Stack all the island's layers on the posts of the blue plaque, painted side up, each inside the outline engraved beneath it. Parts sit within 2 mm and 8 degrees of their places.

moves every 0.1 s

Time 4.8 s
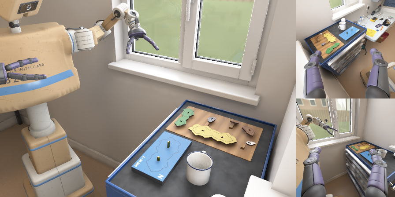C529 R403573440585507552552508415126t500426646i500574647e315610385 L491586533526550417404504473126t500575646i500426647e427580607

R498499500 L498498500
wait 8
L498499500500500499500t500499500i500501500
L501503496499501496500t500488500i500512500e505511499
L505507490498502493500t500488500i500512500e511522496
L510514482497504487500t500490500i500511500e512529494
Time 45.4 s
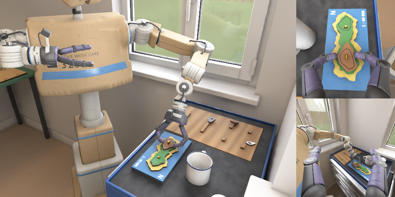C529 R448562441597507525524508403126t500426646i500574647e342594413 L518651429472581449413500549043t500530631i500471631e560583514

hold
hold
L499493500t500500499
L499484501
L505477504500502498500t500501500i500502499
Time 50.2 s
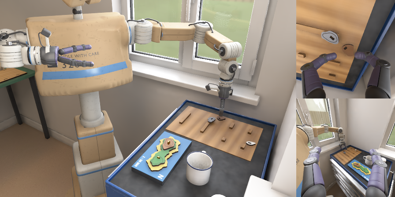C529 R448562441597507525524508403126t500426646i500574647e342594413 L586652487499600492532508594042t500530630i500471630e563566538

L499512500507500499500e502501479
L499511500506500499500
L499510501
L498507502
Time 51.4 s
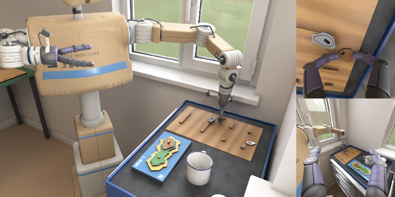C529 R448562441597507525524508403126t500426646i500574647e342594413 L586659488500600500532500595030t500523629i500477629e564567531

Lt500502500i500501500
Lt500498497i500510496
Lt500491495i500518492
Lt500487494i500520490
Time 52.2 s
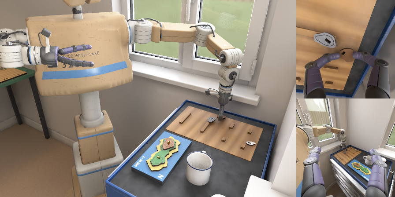C529 R448562441597507525524508403126t500426646i500574647e342594413 L586657488500600500532500595029t500524630i500479630e564566532

L499486500
L498488501
L498492501
hold
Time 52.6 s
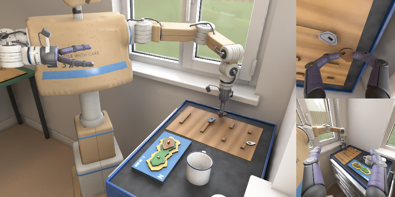C529 R448562441597507525524508403126t500426646i500574647e342594413 L586652488500600500532500595029t500524630i500479630e564565533

hold
hold
L498488501
L497478499500501500500
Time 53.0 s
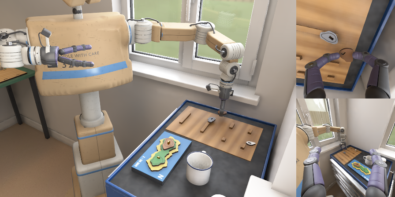C529 R448562441597507525524508403126t500426646i500574647e342594413 L586650488500600500532500595029t500524630i500479630e564565533

L490474492500508500500
Re501500499 L481476483500517500500e501486487
L471484473500525500500e500482480
L465490467500531500500e499481473
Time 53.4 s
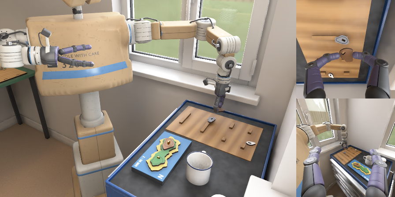C529 R448562441597507525524508403126t500426646i500574647e342594413 L577642479500600500557500582029t500524630i500479630e564560529

L460495465501535500500e498482467
L461495465500535500500e496486465
L461495464500535500500e494490462
L461496465500535500500e491490460
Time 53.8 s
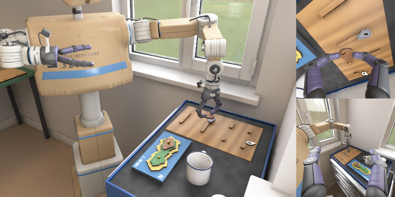C529 R448562441597507525524508403126t500426646i500574647e342594413 L562641464501600501590499544029t500524630i500479630e563554515

L460497464500535501500e489492459
L461497464500535501500e487494460
L460498464499535501500e484495460
L460498464499535500500
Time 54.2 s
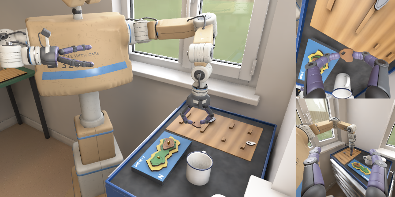C529 R448562441597507525524508403126t500426646i500574647e342594413 L546640448500600500600500494029t500524630i500479630e557551499

L460498464499535500500
L461500464500535500500
L461501463500536501500
L461501464499535501500
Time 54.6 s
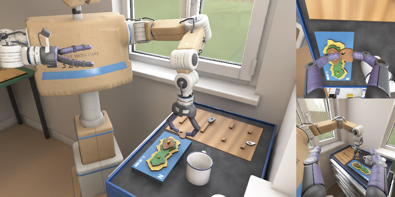C529 R448562441597507525524508403126t500426646i500574647e342594413 L530641432500600501584501445029t500524630i500479630e546549481

L462501465499534500500
L463502466499534500500
L463502467499534500500
L466502469499532500500
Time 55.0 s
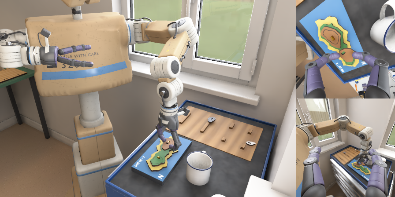C529 R447562441597507525524508403126t500426646i500574647e342594413 L514642418500600500548500412029t500524630i500479630e530550467

L473504475499525500500
L480507482499518500500
L490511492499510500500
L497514498
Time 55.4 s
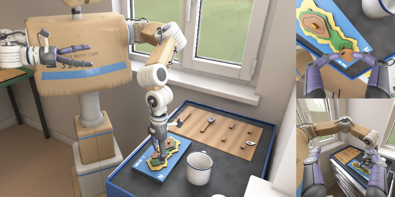C529 R447562441597507525524508403126t500426646i500574647e342594413 L507646410500600500527500404029t500524630i500479630e518553460

L500510501500501500500
hold
L500499502
hold
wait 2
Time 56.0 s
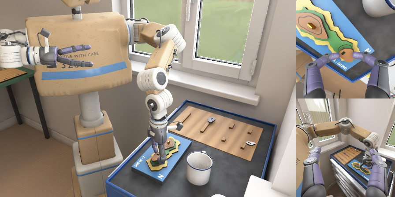C529 R447562441597507525524508403126t500426646i500574647e342594413 L507648410500600500526500404029t500524630i500479630e518555460

L502499503
L502499504
hold
hold
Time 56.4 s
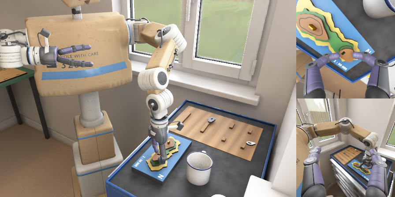C529 R447562441597507525524508403126t500426646i500574647e342594413 L508648411500600500527500404029t500524630i500479630e518555460

hold
L501501502
L501503503499500500500
L500504503
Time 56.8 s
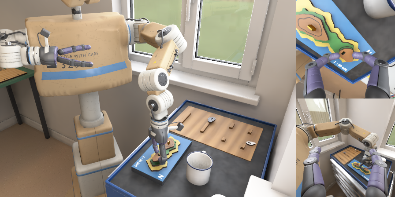C529 R447562441597507525524508403126t500426646i500574647e342594413 L508649411500600500527500404029t500524630i500479630e519555460

L500503502
L500503502
L500503502
hold
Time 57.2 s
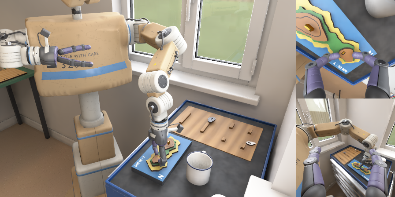C529 R447562441597507525524508403126t500426646i500574647e342594413 L508651411500600499527500404029t500524630i500478630e519556460

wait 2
Lt500493497i500511496
Lt500499500i500501500
Lt500502500i500498500
Lt500505500i500495500
Lt500507500i500492500
Lt500504500i500494500
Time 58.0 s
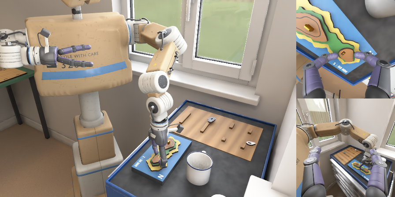C529 R447562441597507525524508403126t500426646i500574647e342594413 L508651411500600499527500404040t500530630i500473631e519556460

hold
hold
L500494502t500499500
L500486502
L504478505501499500500
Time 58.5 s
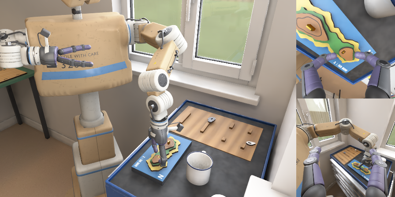C529 R447562441597507525524508403126t500426646i500574647e342594413 L508649411500600499527499404042t500530630i500471631e519555460

L509473512502497499500
L519477522504494497500t500498499i500502499
L530486533506492495500t500493498i500509497
L538493542507489494500t500498499i500503499
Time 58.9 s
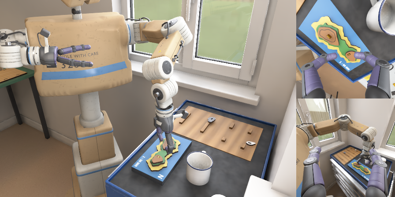C529 R447562441597507525524508403126t500426646i500574647e342594413 L513641417503600503532502405040t500528630i500472630e526548464

L541495545507488494500t500494498i500509497
L542496546508488493500t500500501i500502500
L541496546508488492500t500495499i500509498e519494516
L540497545507488492500t500502502i500496503e517493516
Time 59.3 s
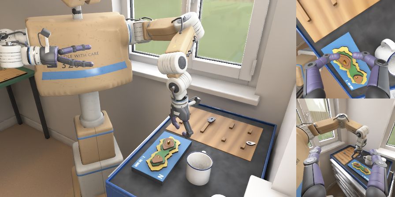C529 R448562441597507525524508403126t500426646i500574647e342594413 L533639438512598516550508414026t500523629i500480628e537546473

L540498544507488492500t500502501e514491516
L540499545507488491500e513495515
L541500546507488490500e515500516
L540501544506489491500e515503516
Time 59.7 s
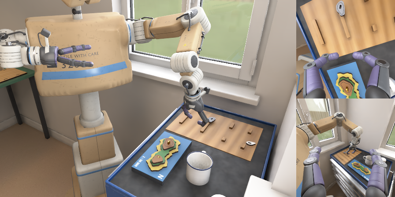C529 R448562441597507525524508403126t500426646i500574647e342594413 L550639456520594527565508425033t500525630i500476631e544543481

L540503545506489490500
L540503545505489490500
L537503542505490490500
L532506536504491491500
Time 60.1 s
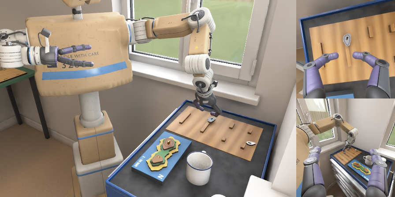C529 R448562441597507525524508403126t500426646i500574647e342594413 L565641473526589537576505435033t500525630i500476631e551545489

L523511526503494493500
L513515516502496495500
L506516508
L501513503
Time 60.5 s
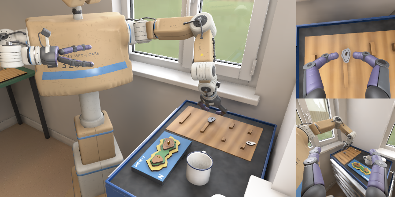C529 R448562441597507525524508403126t500426646i500574647e342594413 L574647483530585543582500442033t500525630i500476631e553551491

hold
hold
hold
hold
hold
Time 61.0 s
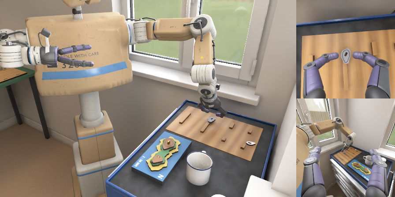C529 R448562441597507525524508403126t500426646i500574647e342594413 L574649483530585542581500442033t500525630i500476631e553552490

L497498500
hold
hold
hold
L499505501
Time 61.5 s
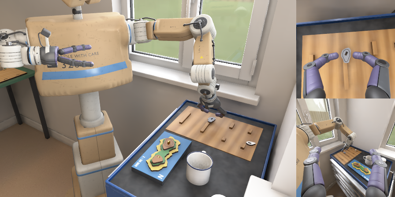C529 R448562441597507525524508403126t500426646i500574647e342594413 L574649482530585542581500442033t500525630i500476631e553552490

L499511501
L499512501
L499510501
L499508501
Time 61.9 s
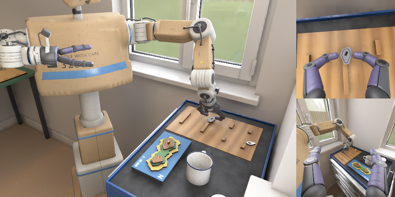C529 R448562441597507525524508403126t500426646i500574647e342594413 L574654482530585543582500442033t500525630i500476631e553555489

L499506501
hold
L499500500
Lt500493500i500505500
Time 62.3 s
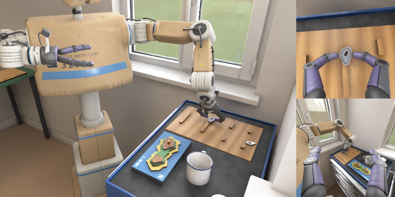C529 R448562441597507525524508403126t500426646i500574647e342594413 L574656482530585543581500442033t500525630i500476631e552557488

hold
Li500505500
Li500505500
Lt500499498i500508497
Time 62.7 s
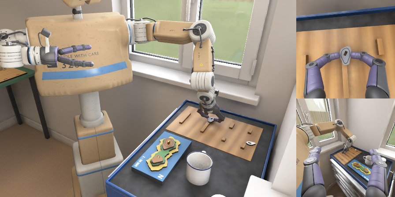C529 R448562441597507525524508403126t500426646i500574647e342594413 L574656482530585542581500442024t500519631i500479631e552557488

Lt500494495i500515492
L499498502t500489493i500520488
L499495501t500488493i500518489
L499492501t500486492i500520489
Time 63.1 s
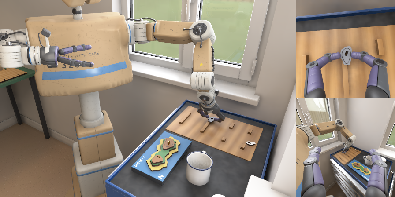C529 R448562441597507525524508403126t500426646i500574647e342594413 L574655482530585543581500442023t500521630i500481631e553556488

L498489501
L498486501
L499486501
L499488501
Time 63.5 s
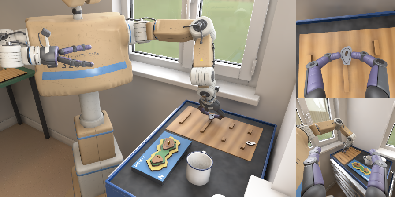C529 R448562441597507525524508403126t500426646i500574647e342594413 L574651482530585542581500442023t500521630i500481631e553553490

L499493501501500500500
L499496501
hold
hold
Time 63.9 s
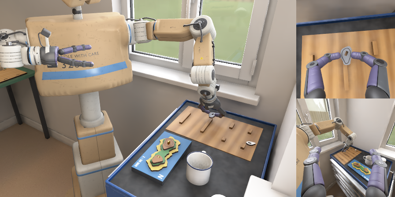C529 R448562441597507525524508403126t500426646i500574647e342594413 L574649482530585543581500442023t500521630i500481631e553552490

L498490500500501500500
L496481499500504500500
L490479494500512500500
L483482488500521500500
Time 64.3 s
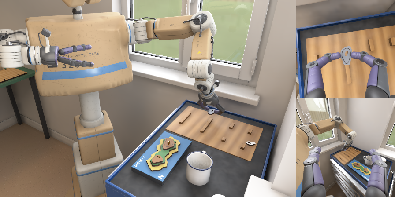C529 R448562441597507525524508403126t500426646i500574647e342594413 L572643480535585539574500433023t500521630i500481631e553548491

L477487482500528500500
L475493481500531500500
L474496480500533500500
L473496480500534500500
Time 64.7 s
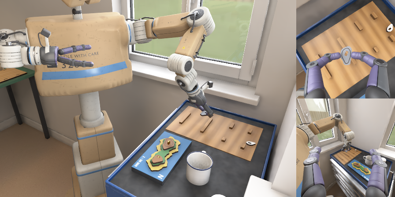C529 R448562441597507525524508403126t500426646i500574647e342594413 L562641471549585519536500407023t500521630i500481631e550544488

L474496480500534500500e489492488
L474496480500534500500e488493488
L475497480500533500500
L475498481500533501500
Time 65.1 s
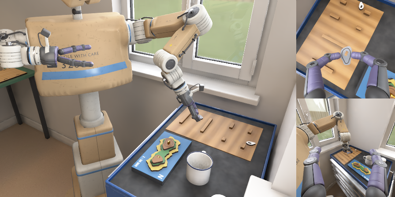C529 R448562441597507525524508403126t500426646i500574647e342594413 L551640462552585494488501401023t500521630i500481631e545542483

L475498480500534501500
L476498481500534500500
L476499480500534500500
L477500480500533500500
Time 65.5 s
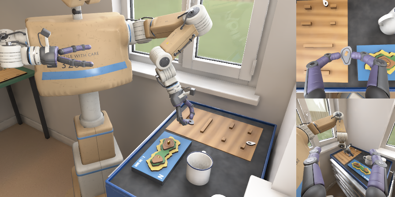C529 R448562441597507525524508403126t500426646i500574647e342594413 L541639452543585471442501418023t500521630i500481631e545542483

L476501480500534501500
L476501480500534501500e525521527
L476501480500534501500e528528533
L478502480499533500500
